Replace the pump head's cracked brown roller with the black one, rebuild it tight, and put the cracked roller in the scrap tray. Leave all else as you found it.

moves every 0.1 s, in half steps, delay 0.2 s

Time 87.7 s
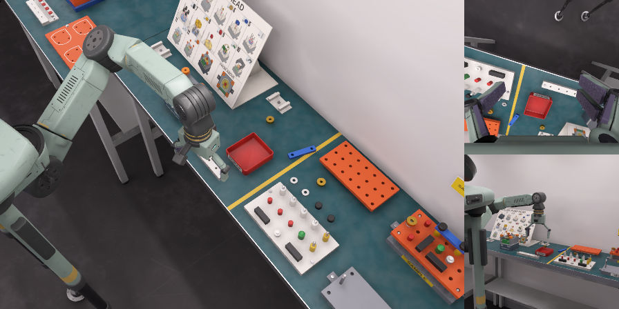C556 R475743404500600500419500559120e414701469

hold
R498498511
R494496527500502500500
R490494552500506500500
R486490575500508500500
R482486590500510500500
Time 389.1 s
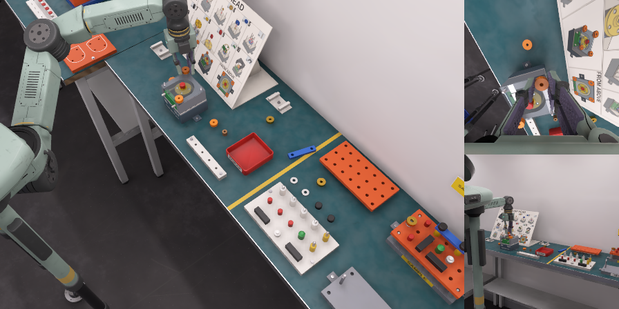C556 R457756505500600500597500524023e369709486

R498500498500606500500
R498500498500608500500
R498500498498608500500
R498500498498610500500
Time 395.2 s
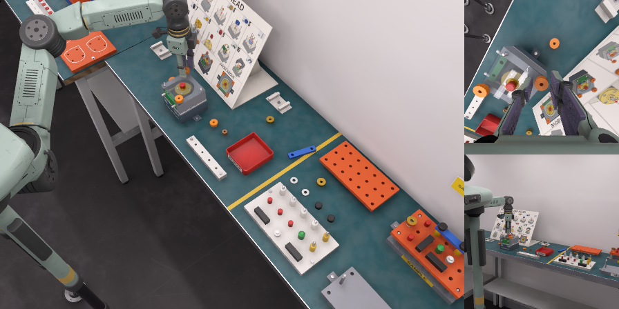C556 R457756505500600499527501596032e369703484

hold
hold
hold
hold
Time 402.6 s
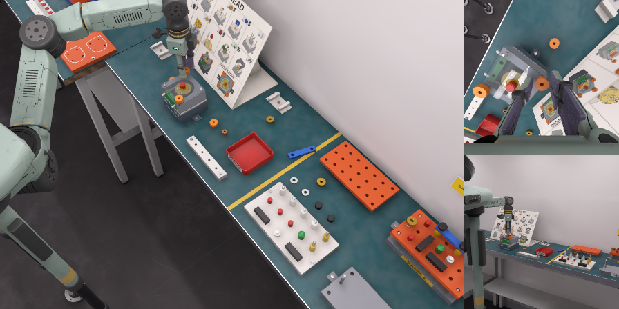C556 R456756505500600500527500596033e369704484

hold
hold
hold
hold
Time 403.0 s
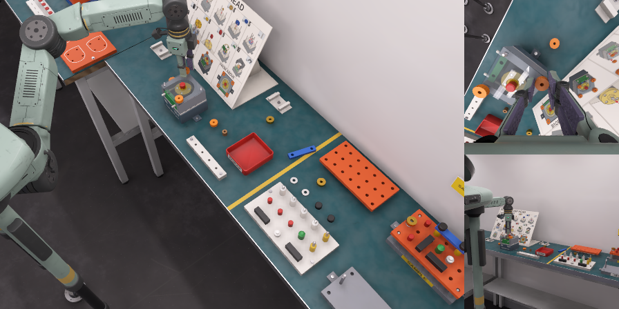C556 R456757505500600500527500596024e369704484

hold
R500500502500508500500
R500500502500546500500
R500500500500586500500
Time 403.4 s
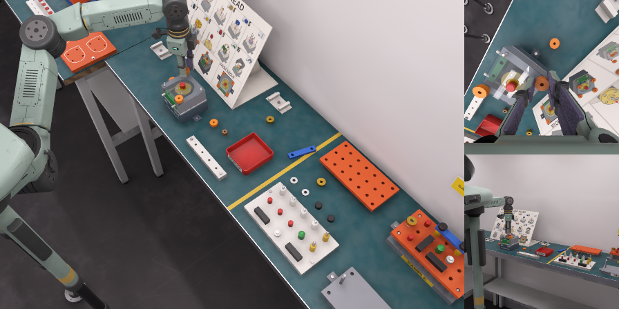C556 R456757505500600500528500596023e369704484

R500500500500604500500e502528512
R500500500500606500500
R500500500500606500500
R500500500500606500500
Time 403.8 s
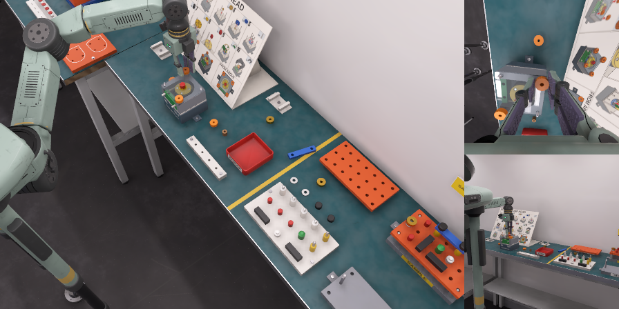C556 R456757505500600500580500560023e369708486

R500500500500608500500
R500500500500606500500
R500500498500606500500
R500500498500608500500
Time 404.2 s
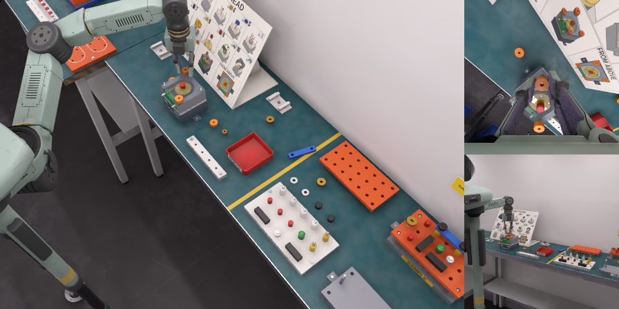C556 R457757505500600500599500483023e370712487

R500500498498608500500
R500500498498608500500e500496498
R498500498500606500500
R498500498500608500500
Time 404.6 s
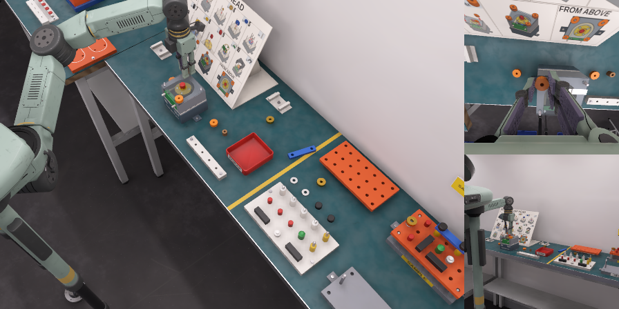C556 R457757505500600500555500416023e370716488

R498500498500608500500
R498500498500608500500e498492498
R498500498500606502500
R498500498500608502500
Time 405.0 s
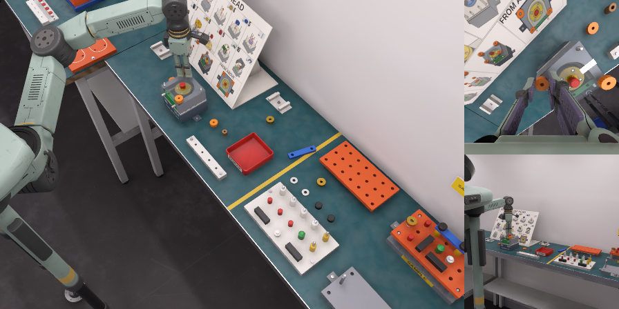C556 R457757505501600500476500403023e370717489

R498500498500608500500
R498500500500608500500e495488497
R498500500500606500500
R498500500500608500500
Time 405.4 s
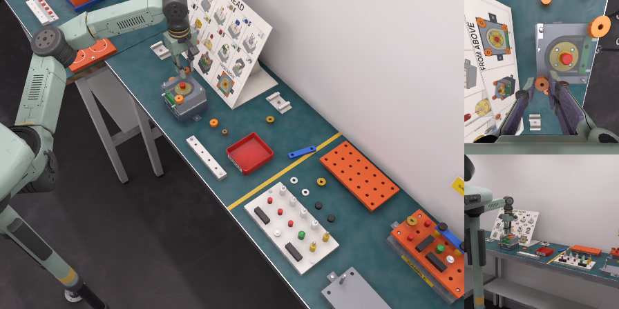C556 R457757505500600500413500451023e370717489

R498500500500608500500
R498500500500606500500e497488496
R498500500500608500500
R498500502500600500500
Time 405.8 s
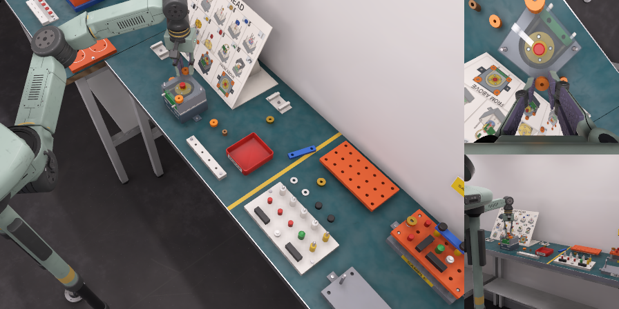C556 R457757505500600500405500531023e370717489

R498500502500564500500
hold
R498500502500502500500
hold
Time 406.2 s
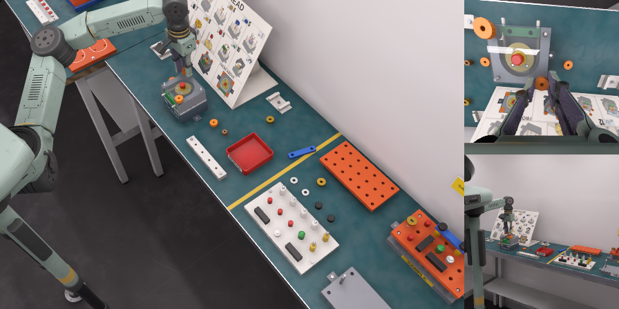C556 R457757505500600500437500578023e370717488

R498500502500498500510
R498500502500498500509
hold
hold
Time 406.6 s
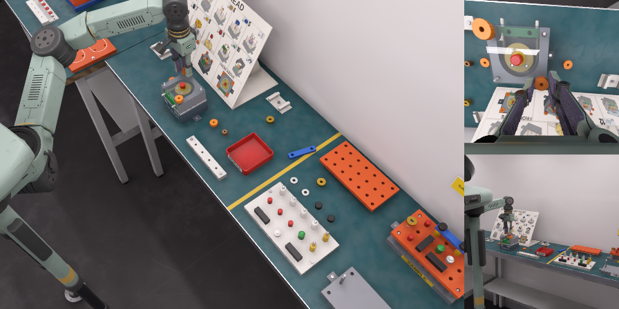C556 R456757505500600500437500578028e370717489

R502500498500492500500
R502500500500456500500e497486496
R500500500500416500500
R498498500500396500500
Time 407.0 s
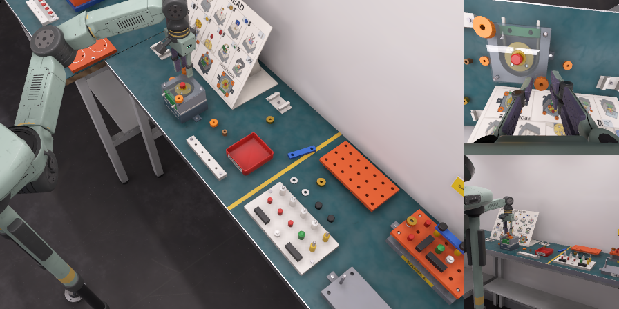C556 R457757505500600500432500573033e370717489

R500500500500394500500
R500500500500390500500
R500500500500394500500
R500498500500392500500
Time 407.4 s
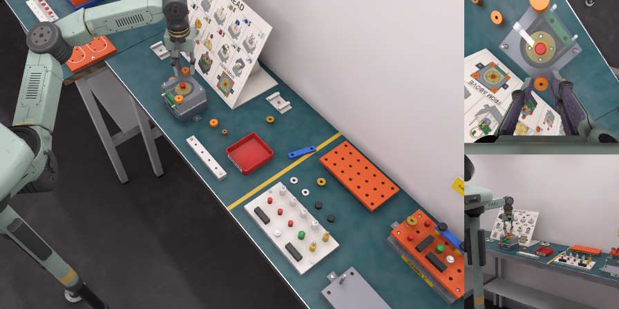C556 R456757505500600500400500504033e370712487

R500500500500392500500
R500500500500392500500
R500500500500394500500
R500498500500392500500e499488496
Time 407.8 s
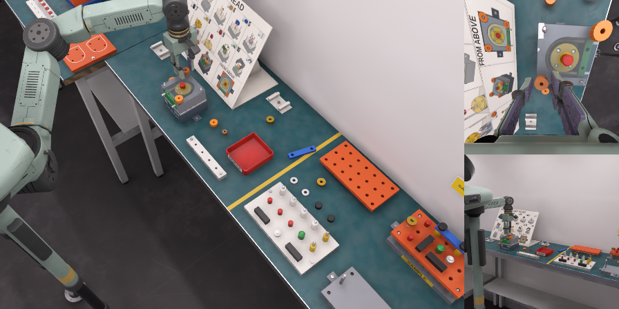C556 R456757505500600500429500430033e369708486

R500500500500392500500e500500500
R500500500500394500500
R500500500500392500500e500504502
R500498500500392500500
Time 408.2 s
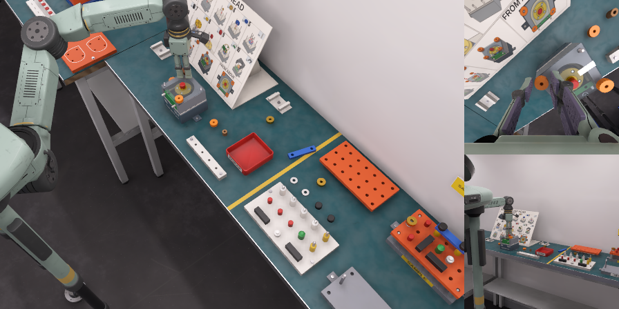C556 R457757505500600500503500400033e369706485

R500502500500392500500e502498500
R500500500500396500500e501510504
R500500500500394500500
R500500500500392500500e499490496
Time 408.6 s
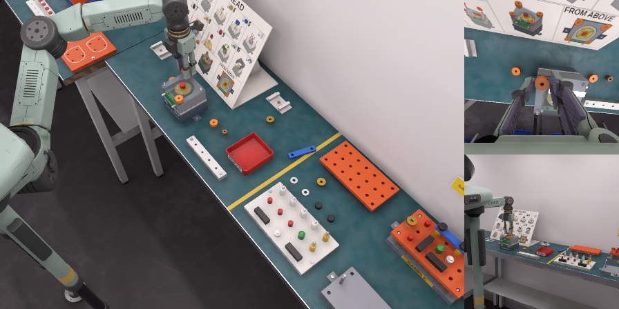C556 R456757505500600500575500434033e369705485

R500500500500394500500e500504502
R500500500500394500500
R500500500500390500500e502500500
R500500500500392502500e502504502
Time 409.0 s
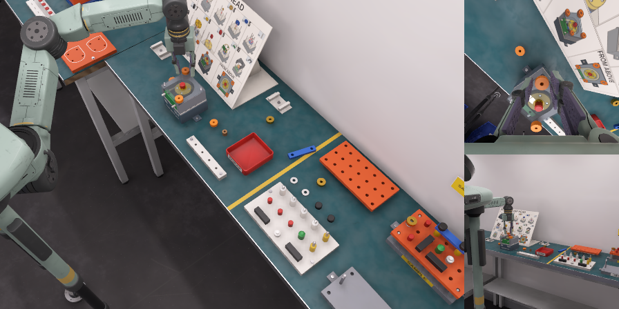C556 R457757505500600500600500509033e369706485

R500500500498396500500
R500500500500392500500
R500500500500400500500
R500500500500438500500
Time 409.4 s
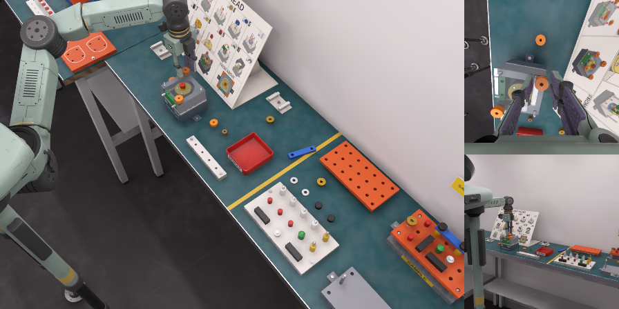C556 R457757505500600500561500579033e369705485

hold
hold
hold
R500500500500500500482
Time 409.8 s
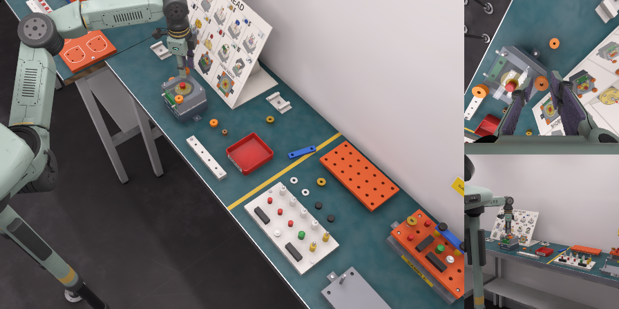C556 R457757505500600500527500596033e369701483

hold
hold
hold
hold
hold
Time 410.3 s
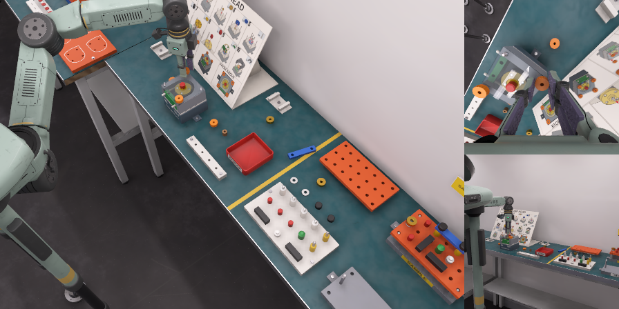C556 R456757505500600500527500596024e369701483

hold
hold
R500500502500526500500
R500500502500568500500
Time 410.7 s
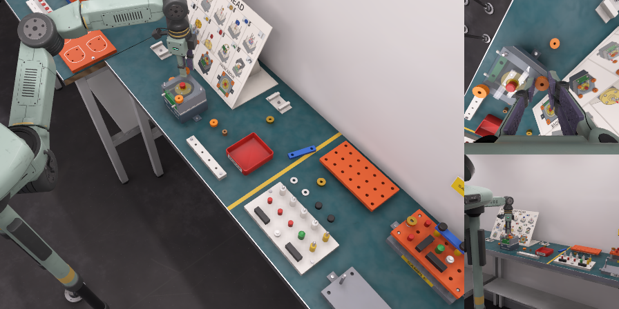C556 R456757505500600500527500596023e369701483

R500500500500598500500
R500500500500608500500
R500500500500610500500e502532512
R500500500500606500500
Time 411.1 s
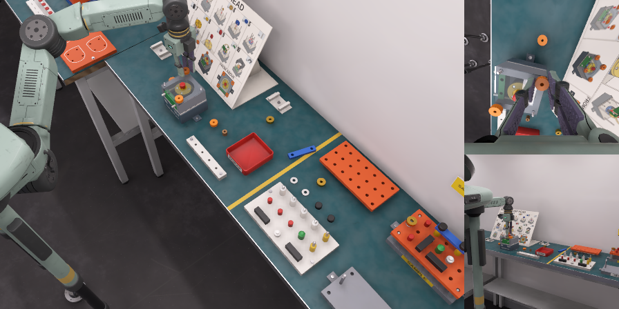C556 R456757505500600500573500568023e369704484

R500500500500606498500
R500500500500608498500
R500500500500608500500
R500500498500606500500
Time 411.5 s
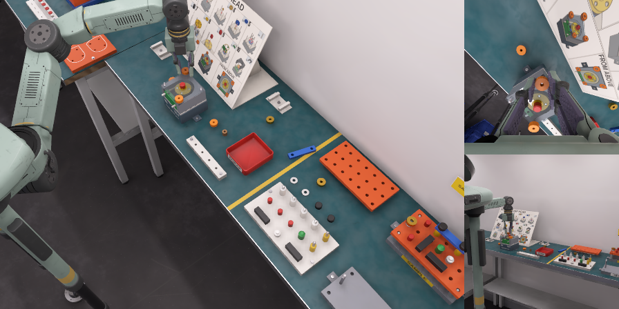C556 R456757505500600500600500493023e369710486

R500500498500608500500
R500500498498608500500
R500500498498606500500
R498500498498610500500
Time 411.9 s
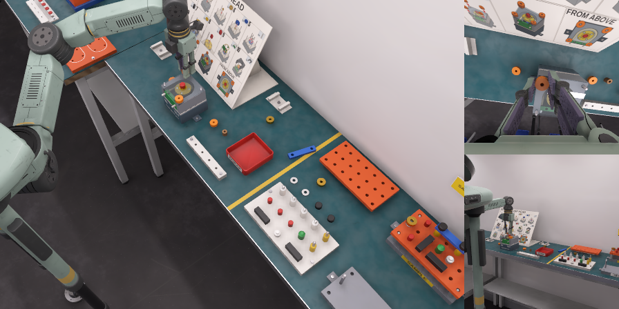C556 R457757505500600500564500423023e370714488

R498500498498608500500e496496499
R498500498498606500500
R498500498500608500500
R498500498500606500500
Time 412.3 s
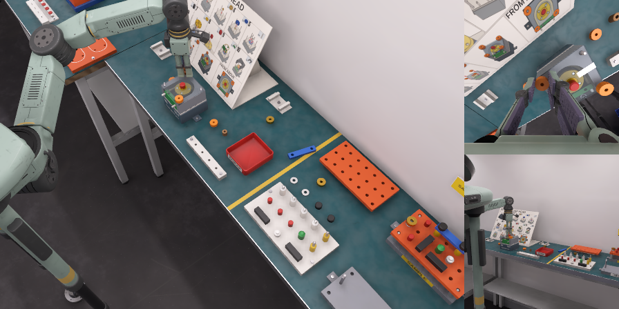C556 R457757505500600500486500401023e370716488

R498500498500608500500e495488497
R498500498500608500500
R498500500500606500500
R498500500500608500500
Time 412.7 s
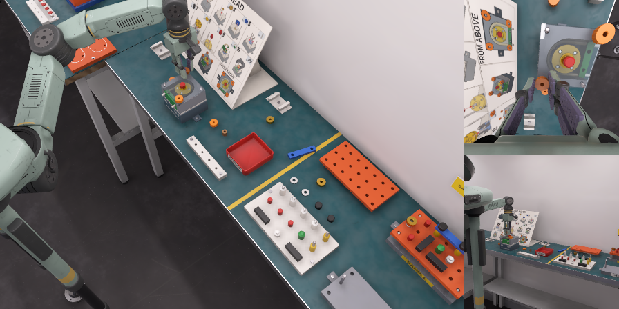C556 R457757505501600500418500443023e370716488

R498500500500608500500e497488496
R498500500500608502500
R498500502502610500500
R498500502502612500500
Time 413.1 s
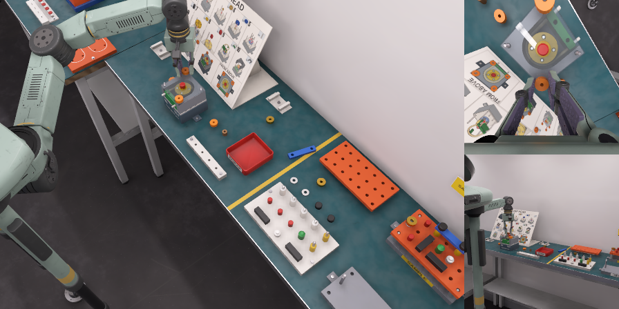C556 R457757505500600499402500519024e370716488

R500500502500586500500
R500500502500546500500
hold
hold
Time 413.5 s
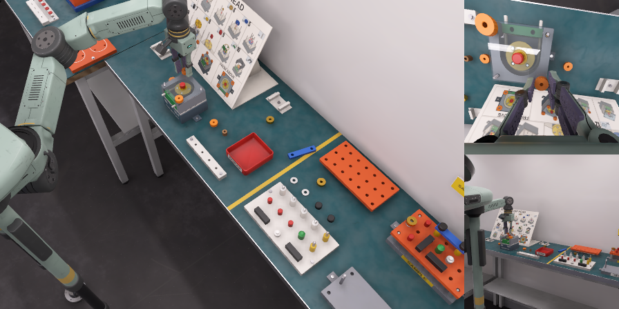C556 R457757505500600499435500576024e370718489

R498500500500514500500
R498500500500524500500
R498500500500518500500
hold
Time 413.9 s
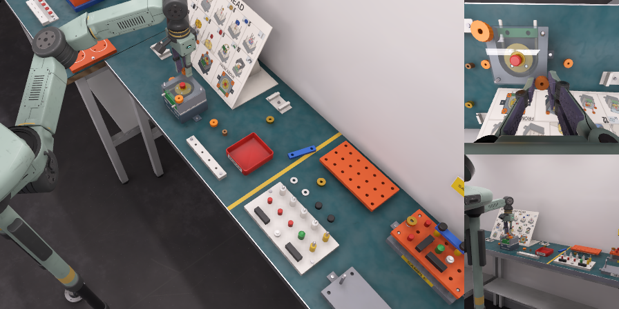C556 R457757505500600499443501582023e371718489

hold
R498500500500502500513
hold
hold
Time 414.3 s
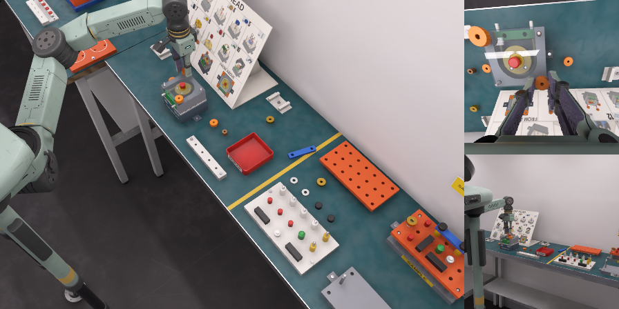C556 R457757505500600499447501585023e371719489

hold
hold
R500500500
R500498500
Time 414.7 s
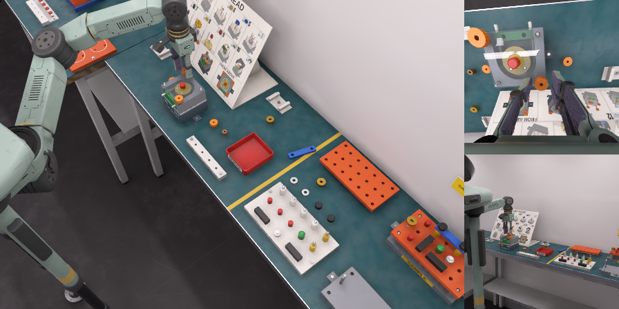C556 R456757505500600499447501585036e370719489

R500482500
R500464500500494500500
R497458505500466502500
R492464511500436502500
R485478523500414500500
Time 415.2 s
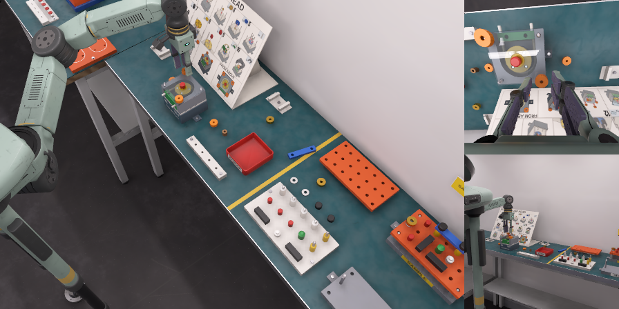C556 R456753505500600499446501584036e371717488

R477492532500402500500
R472500539500396500500
R474502539500398500500
R477508534500396500500
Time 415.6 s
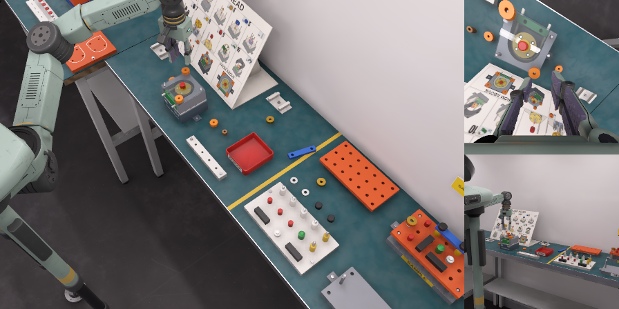C556 R453748510500600499407500538036e369712487

R480514530500396502500
R483520523500398502500
R487526518502396500500e485488496
R492532511502398500500
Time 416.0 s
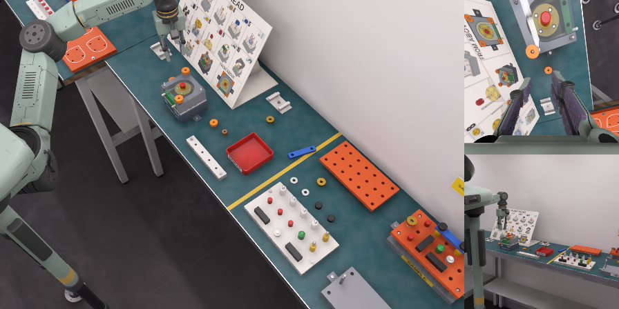C556 R448749517500600499408500461036e366710486

R495538507500396500500
R498544502500398500500
R498546500500398500500
R498546500500398500500
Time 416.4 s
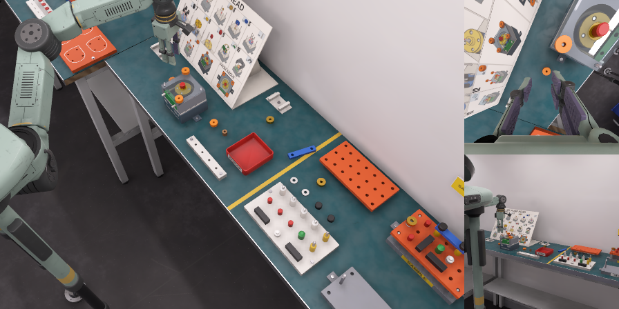C556 R446756520500600500463500407036e363708486

R500546500500402500500
R500540500500424500500
R500528500500454500500
R500516500500476500500
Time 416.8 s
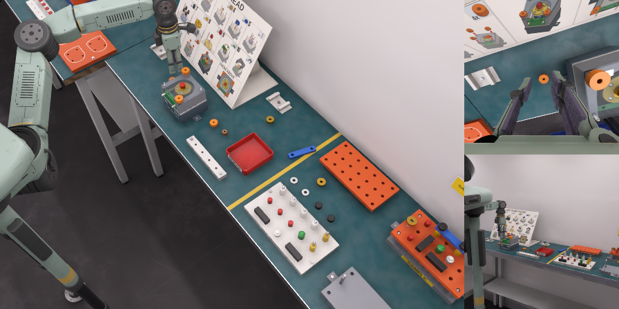C556 R446767520500600500539500408036e362709486

R502506500500492500500
R500502500500498500500
hold
R500500500
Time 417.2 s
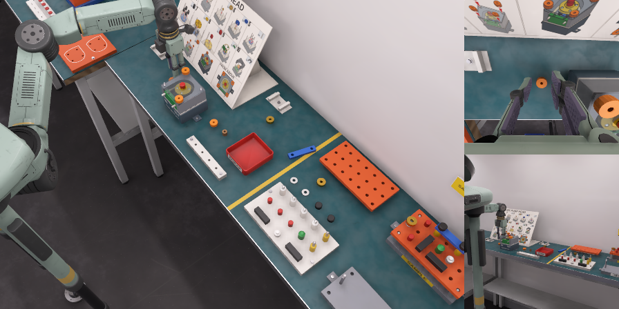C556 R446771520500600499559500419036e362710486

hold
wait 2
R491500493
R484500488
R484498488
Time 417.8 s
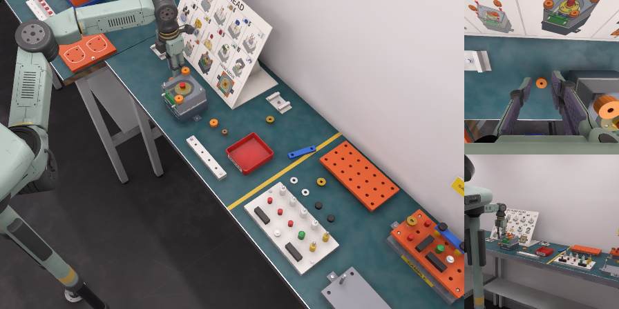C556 R446771520500600499559500419036e362710486

R488498490
R493500493
hold
hold
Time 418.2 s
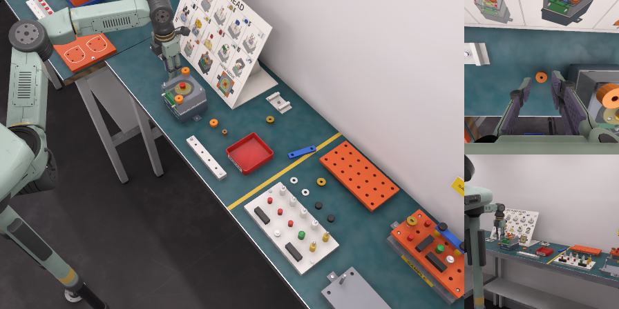C556 R443771518500600500559500419036e358709486

hold
hold
R500514500
R498530500
R498536500
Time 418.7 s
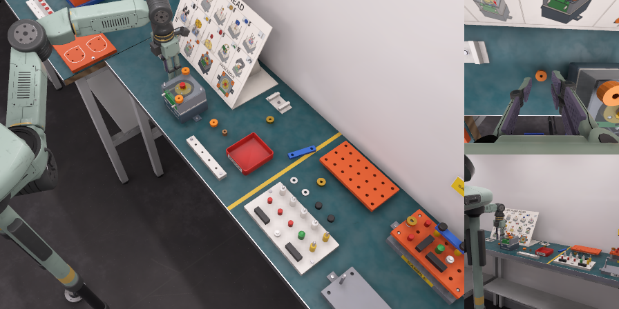C556 R442771517500600499559500419036e358709486

R500532500
R500528500
R500520502
R500510500
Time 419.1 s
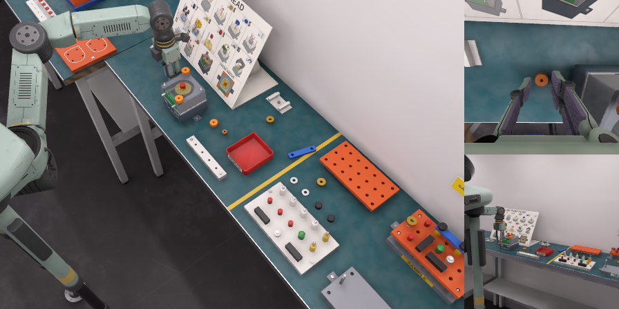C556 R442778517500600499559500419036e358712487

hold
hold
hold
R500500500502500500486
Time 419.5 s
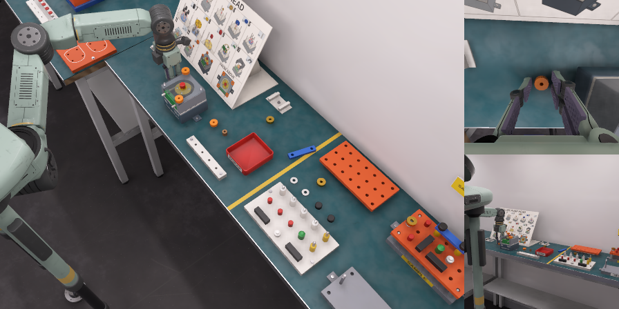C556 R442781517500600499559500419036e358713487

hold
hold
hold
hold
hold
